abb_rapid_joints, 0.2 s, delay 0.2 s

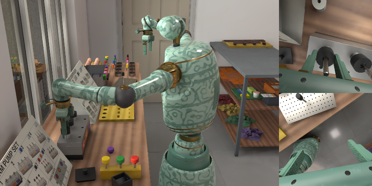R joints 133 80 -96 110 161 -145 89, 404 -429 253, 0 0 -100, 0 -100 0, 110. L joints 100 76 -85 77 -128 113 -14, 487 557 115, 0 0 -100, 36 -93 0, 41. Torso joints 250. Base. Camera -251 1640 807, 30 -88 -37, -95 -33 0
T_ROB_R: MoveAbsJ [133.0,80.4,-96.3,110.0,161.4,-144.9,89.4], vmax, fine, tool0;
T_ROB_R: g_MoveTo 110.0;
T_ROB_L: MoveAbsJ [99.8,75.5,-85.5,77.4,-128.1,113.1,-14.2], vmax, fine, tool0;
T_ROB_L: g_MoveTo 41.4;
Set_torso [250.4];
Set_base [0.0,0.0,0.0];

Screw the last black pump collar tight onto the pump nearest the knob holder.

T_ROB_L: MoveAbsJ [105.9,75.4,-93.3,77.1,-125.0,110.9,-64.4], vmax, fine, tool0;
T_ROB_L: g_MoveTo 33.4;
Set_base [0.1,0.0,0.0];
